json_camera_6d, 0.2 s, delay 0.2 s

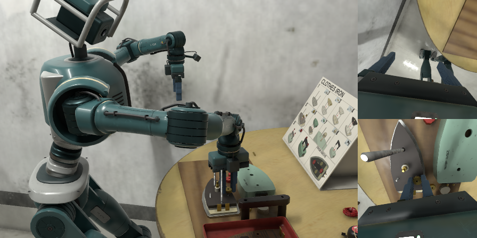R 148 209 1229, 3 94 35, 96 -12 24, 20. L -6 -102 1602, 3 94 35, 10 35 -93, 110. Base. Camera 1467, -4 -94 -35
{"right": {"position": [0.148, 0.209, 1.229], "rotation": [-0.268, -0.332, 0.904, 0.963, -0.124, 0.240], "gripper": 0.020}, "left": {"position": [-0.006, -0.102, 1.602], "rotation": [0.994, -0.067, 0.085, 0.103, 0.347, -0.932], "gripper": 0.110}, "base": [0.000, 0.000, 0.000]}

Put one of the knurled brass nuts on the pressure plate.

{"right": {"position": [0.149, 0.215, 1.231], "rotation": [-0.283, -0.330, 0.901, 0.958, -0.130, 0.254], "gripper": 0.000}, "left": {"position": [-0.006, -0.102, 1.602], "rotation": [0.994, -0.067, 0.085, 0.103, 0.347, -0.932], "gripper": 0.110}, "base": [0.000, 0.000, 0.000]}
